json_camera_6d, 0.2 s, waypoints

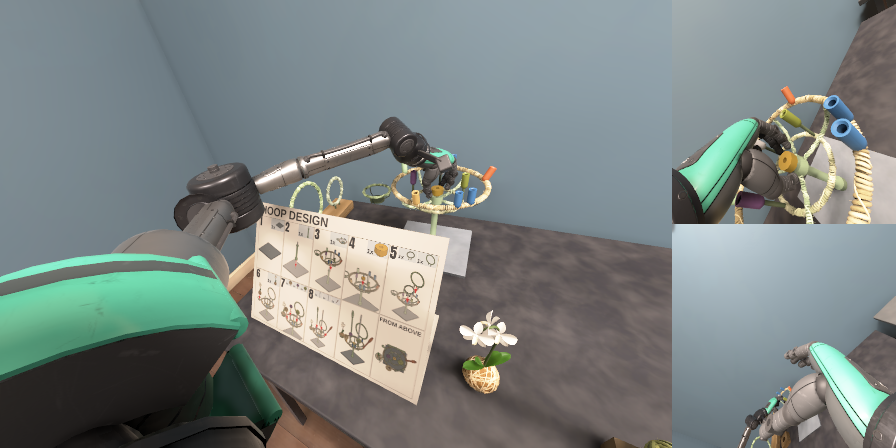R 424 -65 -47, -58 -43 69, 81 -40 43, 96, tips 15 -12 123, 21 106 124, 4 106 125, -13 107 122, -28 104 102. L 261 -91 616, 24 64 73, -84 52 -18, 36, tips 15 -21 125, 24 -72 126, 6 -72 125, -10 -40 66, -21 -40 59. Base. Head 48 28. Camera 521, -15 -80 -57
{"right": {"position": [0.424, -0.065, -0.047], "rotation": [-0.089, -0.809, -0.582, 0.811, -0.398, 0.429], "gripper": 0.096, "thumb": [0.015, -0.012, 0.123], "index": [0.021, 0.106, 0.124], "middle": [0.004, 0.106, 0.125], "ring": [-0.013, 0.107, 0.122], "little": [-0.028, 0.104, 0.102]}, "left": {"position": [0.261, -0.091, 0.616], "rotation": [0.492, 0.569, -0.658, -0.837, 0.518, -0.177], "gripper": 0.036, "thumb": [0.015, -0.021, 0.125], "index": [0.024, -0.072, 0.126], "middle": [0.006, -0.072, 0.125], "ring": [-0.010, -0.040, 0.066], "little": [-0.021, -0.040, 0.059]}, "base": [0.000, 0.000, 0.000], "head": [0.843, 0.481]}

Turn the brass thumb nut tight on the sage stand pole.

{"right": {"position": [0.425, -0.065, -0.046], "rotation": [-0.088, -0.810, -0.580, 0.813, -0.394, 0.428], "gripper": 0.096, "thumb": [0.015, -0.012, 0.123], "index": [0.021, 0.106, 0.124], "middle": [0.004, 0.106, 0.125], "ring": [-0.013, 0.107, 0.122], "little": [-0.028, 0.104, 0.102]}, "left": {"position": [0.262, -0.091, 0.616], "rotation": [0.780, 0.398, -0.483, -0.608, 0.664, -0.434], "gripper": 0.037, "thumb": [0.015, -0.021, 0.125], "index": [0.024, -0.072, 0.126], "middle": [0.006, -0.072, 0.125], "ring": [-0.010, -0.041, 0.065], "little": [-0.021, -0.040, 0.059]}, "base": [0.000, 0.000, 0.001], "head": [0.842, 0.480]}
